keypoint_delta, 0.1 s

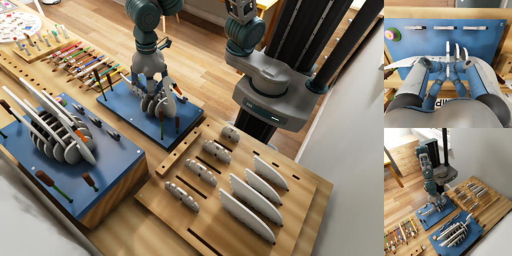R -106 525 560, 0 100 0, 16 0 -99, 8, tips 0 -14 156, 13 0 156, 0 13 156, -14 0 155. Base. Camera 1491, 5 80 60, 100 -7 0

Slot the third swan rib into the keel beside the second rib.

R499500500503500492500500508t500505498i491500495m501492496r509500496
